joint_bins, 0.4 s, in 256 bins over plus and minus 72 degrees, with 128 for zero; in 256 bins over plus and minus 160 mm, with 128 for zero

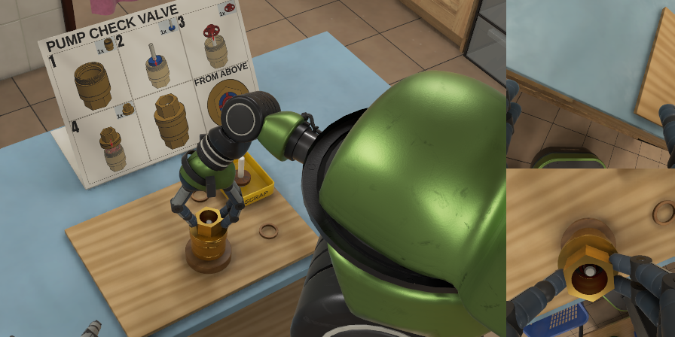R joints -9 13 82 29 -68 131, 578 -93 118, -2 -1 -100, -59 -81 2, 36, tips 0 -28 144, 12 25 146, -12 26 146. L joints 26 -1 84 67 -85 53, 534 256 100, 53 -27 -81, 6 -93 35, 126, tips 0 75 145, 12 -74 147, -12 -74 147. Torso joints 829. Camera -38 517 1128, 46 -53 -71, -73 -68 4

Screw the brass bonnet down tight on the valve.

124 126 130 105 137 165 75 128 110 133 128 143 133 128 144 133 128 128 128 128 128 128 255 128 128 128 128 128 128 128 128 128 128
